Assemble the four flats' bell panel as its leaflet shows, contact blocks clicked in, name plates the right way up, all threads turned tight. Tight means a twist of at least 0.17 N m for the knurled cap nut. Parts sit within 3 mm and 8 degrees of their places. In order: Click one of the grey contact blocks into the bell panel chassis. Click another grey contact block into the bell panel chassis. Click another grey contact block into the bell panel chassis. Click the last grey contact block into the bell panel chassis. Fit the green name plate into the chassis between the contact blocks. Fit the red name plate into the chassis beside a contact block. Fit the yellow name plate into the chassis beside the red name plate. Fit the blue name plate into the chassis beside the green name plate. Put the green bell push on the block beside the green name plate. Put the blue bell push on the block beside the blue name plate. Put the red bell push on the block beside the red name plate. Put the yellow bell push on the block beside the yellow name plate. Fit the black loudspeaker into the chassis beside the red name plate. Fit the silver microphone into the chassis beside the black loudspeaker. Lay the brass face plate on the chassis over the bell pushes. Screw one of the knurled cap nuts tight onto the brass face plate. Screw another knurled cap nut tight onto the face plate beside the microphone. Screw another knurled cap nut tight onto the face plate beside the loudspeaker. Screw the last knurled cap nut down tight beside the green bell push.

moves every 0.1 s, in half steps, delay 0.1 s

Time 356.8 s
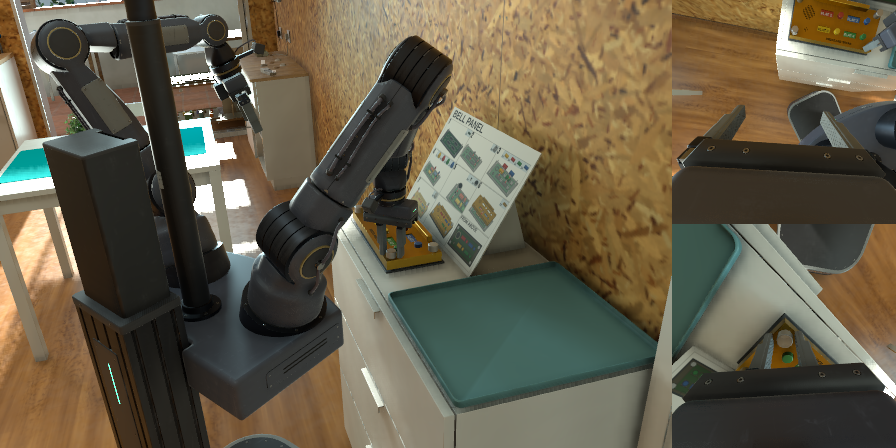C525 R522660546500600500408501538031e530549488 L446595598529595510532500405110e366537545

hold
hold
hold
R500500498500508500500
R500500498500550500500
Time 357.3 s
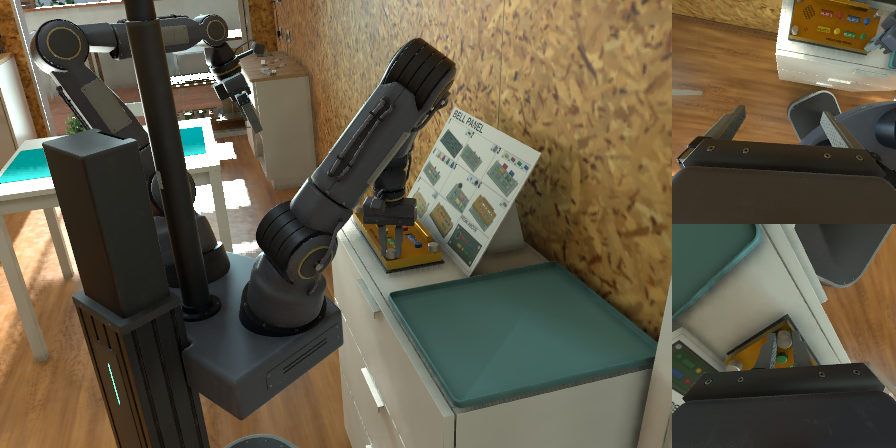C525 R522660546500600500403500526021e531550488 L446595598529595510532500405110e366537545

R500500498500596500500
R500500498500622500500
R500500498502628500500
R500500498500626500500
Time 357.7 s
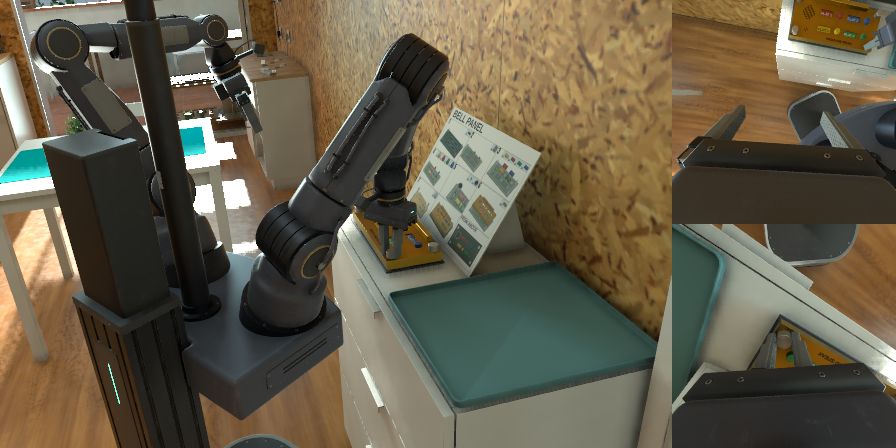C525 R522660546500600500431500573021e528547490 L446595598529595510532500405110e366537545

R500500498500626500500
R500500498500628498500
R500500498500628498500
R500500498500626500500
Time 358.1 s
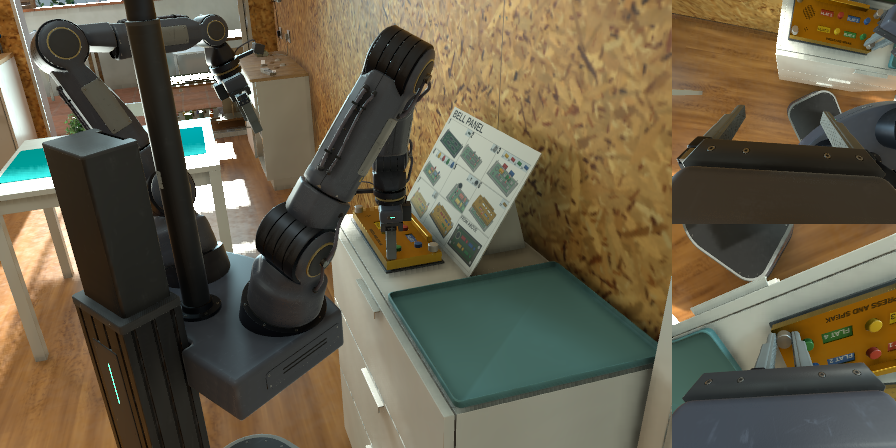C525 R522660546500600500513500599021e523544492 L446595598529595510532500405110e366537545

R500500498500626500500
R500500498500624500500
R500500498500628500500
R500500498500628500500
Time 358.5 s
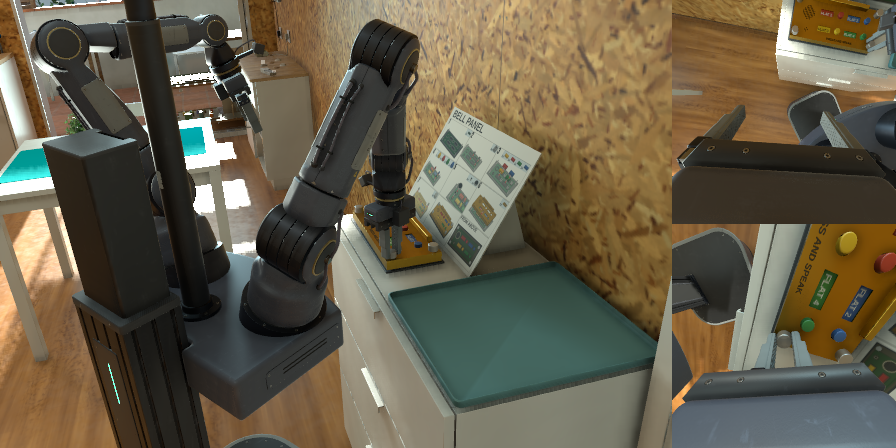C525 R522660546500600500585500552021e518542495 L446595598529595510532500405110e366537545

R500500498500626500500
R500500498500628500500
R500500498500626500500
R500502498500628500500
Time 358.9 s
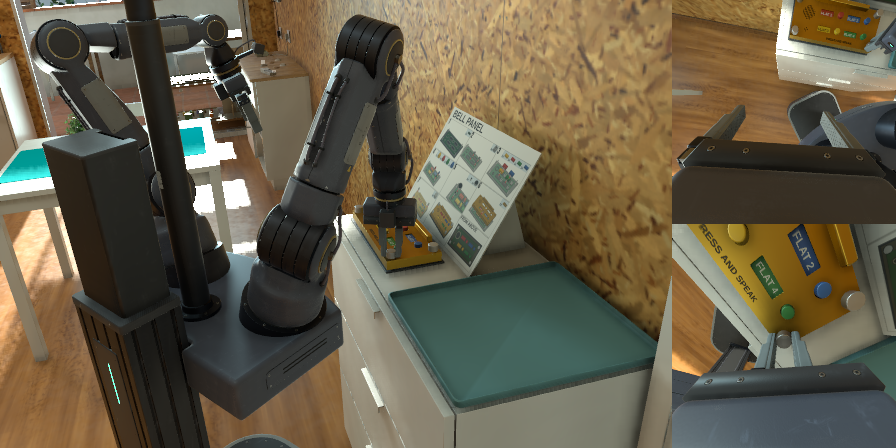C525 R522660546500600500594500466021e512540499 L446595598529595510532500405110e366537545

R500502498500624500500
R500502498500624500500
R500502498500628500500
R500502498500626500500
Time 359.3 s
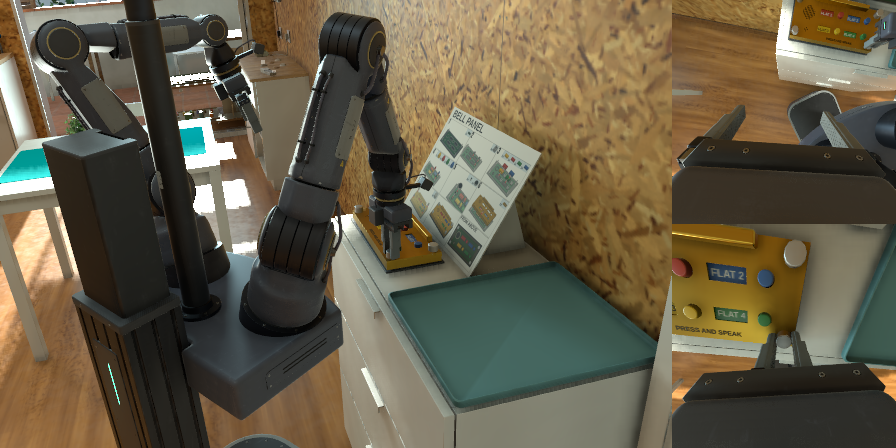C525 R522660546500600500532500405021e505538503 L446595598529595510532500405110e366537545

R500502498500624500500
R500502498500626500500
R500502498500624500500
R500502498498628500500
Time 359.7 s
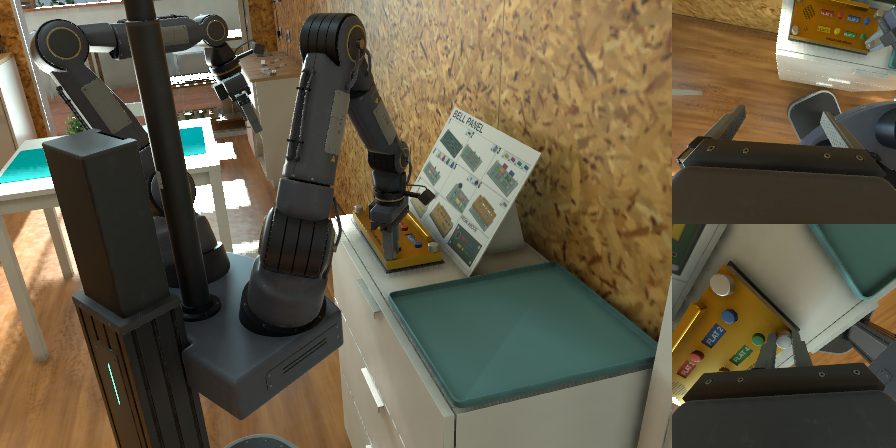C525 R522660546500600500447500415021e497538508 L446595598529595510532500405110e366537545

R500502498498624500500
R500502498500626500500
R500502498500626500500
R500502498500626500500
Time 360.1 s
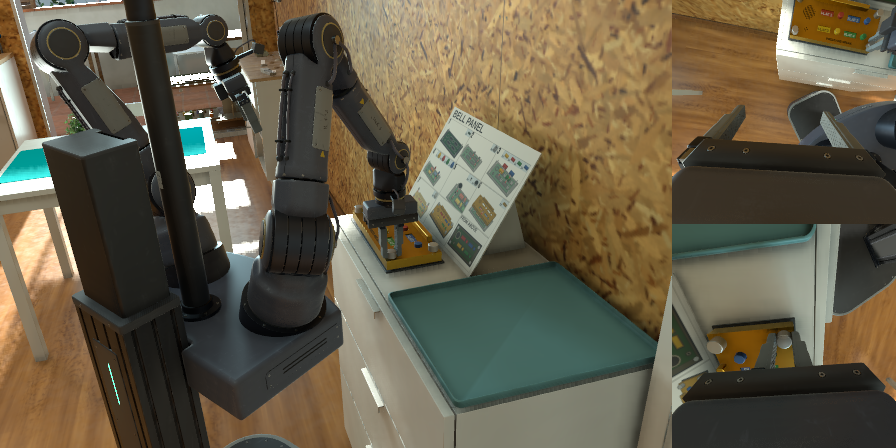C525 R522660546500600500401500489021e487539515 L446595598529595510532500405110e366537545

R500502498500618500510
R500500498498578500509
hold
R500500498500504498500
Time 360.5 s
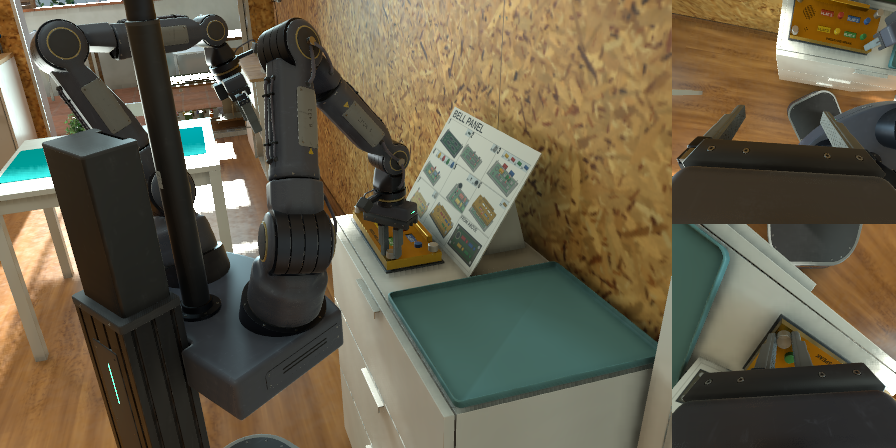C525 R522660546500600500421500561021e478542522 L446595598529595510532500405110e366537545

hold
R500500498
hold
hold
hold
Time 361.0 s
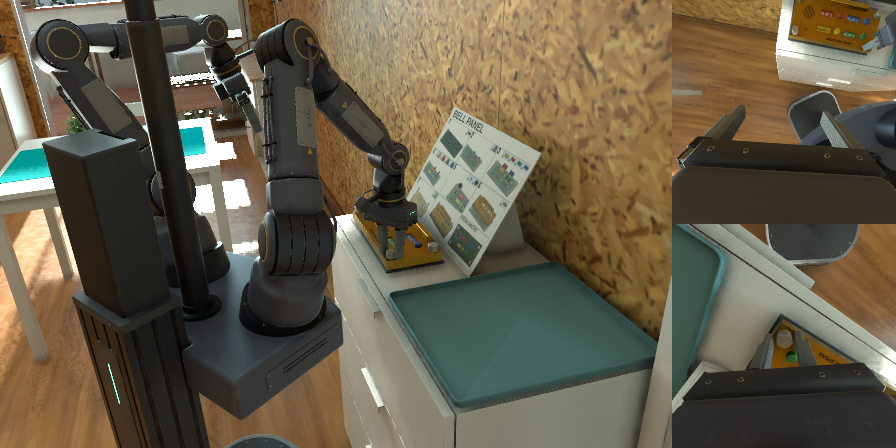C525 R522661546500600500422500563030e477542522 L446595598529595510532500405110e366537545

R498498498500450500500
R498498498500400500500
R498498498500376502500
R500498498500376500500
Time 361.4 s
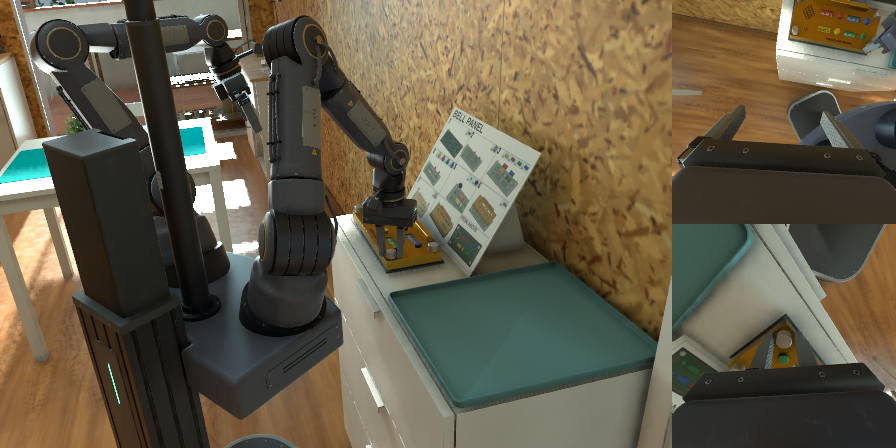C525 R522660546500600500403500523030e481540519 L446595598529595509532500405110e366537545

R500498498500374500500
R498500498500376500500
R498500498500374500500
R500498498500374500500
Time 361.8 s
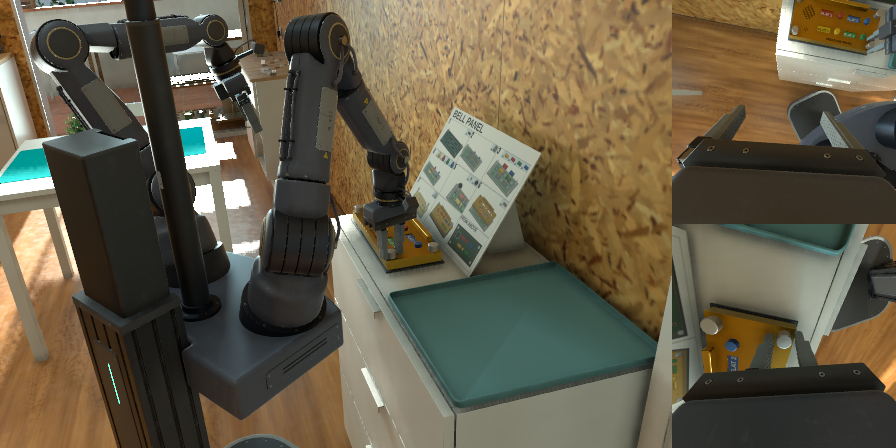C525 R522661546500600500421500438030e491538512 L446595598529595509532500405110e366537545

R500498498500376500500
R500498498500376500500
R498500498500374500500
R498500498500376500500
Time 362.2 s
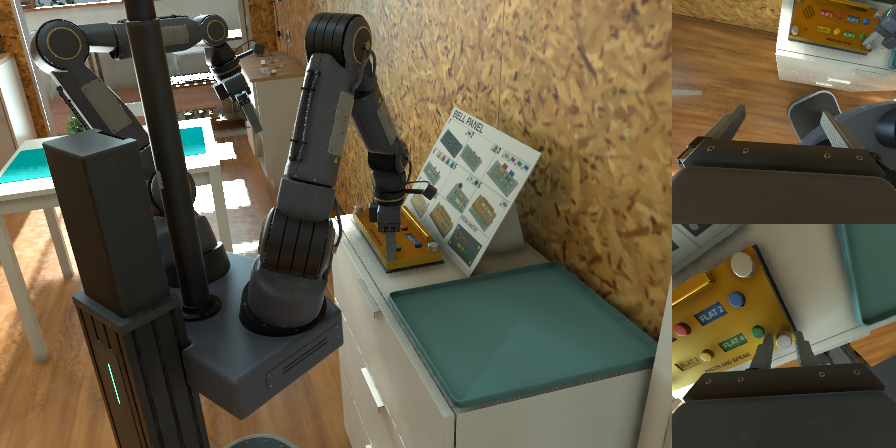C525 R522660546500600500498500400030e500538506 L446595598529595509532500405110e366537545

R498498498500374500500
R500498498498374500500
R500498498498372500500
R500500500500374500500
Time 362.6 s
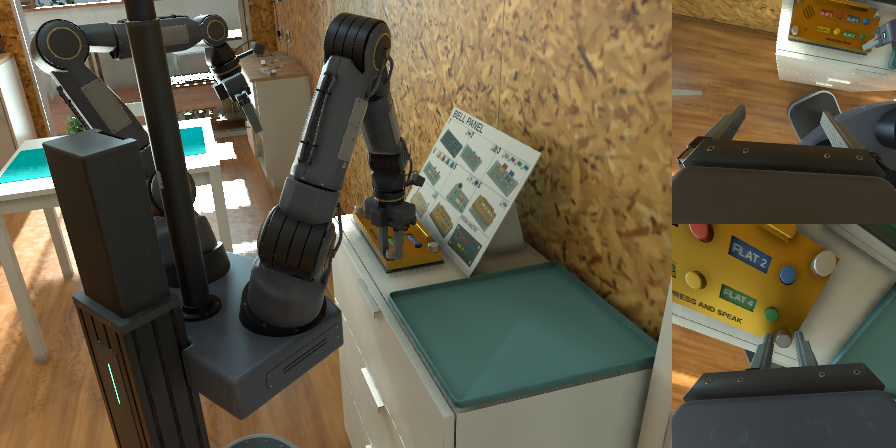C525 R522660546501600500577499436030e508539501 L446595598529595510532500405110e366537545

R498500500500376502500
R498500498500376500500
R500498498500376500500
R500498498500376500500
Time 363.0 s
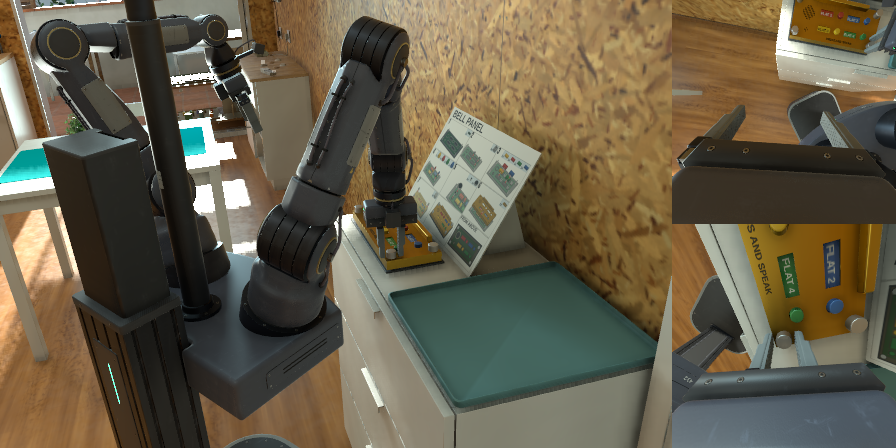C525 R522660546500600500598500520030e514541498 L446595598529595509532500405110e366537545

R498498498500376500500
R498500498500374500500
R498500498500374500500
R500500498500374500500
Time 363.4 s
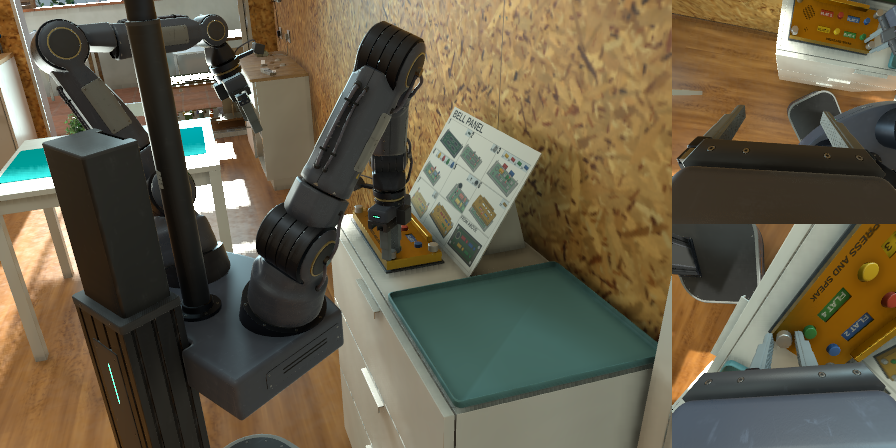C525 R522660546500600500546500589030e520543494 L446595598529595510532500405110e366537545

R500498498500376500500
R498498498500374500500
R498498500500376500500
R498500498500374500500
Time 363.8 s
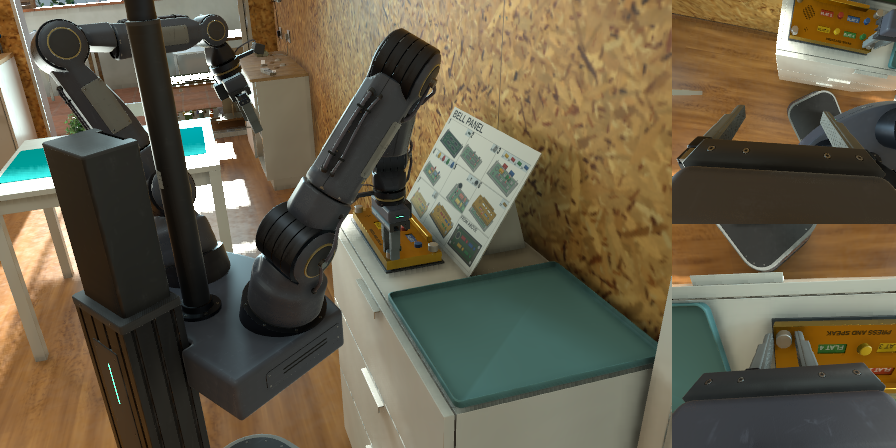C525 R522660546500600500460500592030e526546491 L446595598529595510532500405110e366537545

R500500498500374500500
R500500498500382500470
R498498500500424500500
R498498498
